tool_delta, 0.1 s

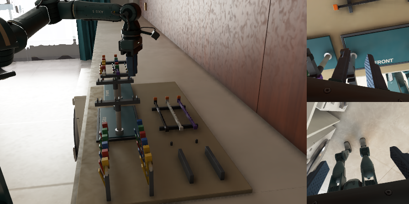R -362 223 325, 0 100 0, -58 0 -82, 110. L -80 304 1057, -1 100 0, -25 0 -97, 27. Base. Camera 481, -1 37 93, 100 2 0

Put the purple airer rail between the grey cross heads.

R500500500 L551499514500501536500 B500500500
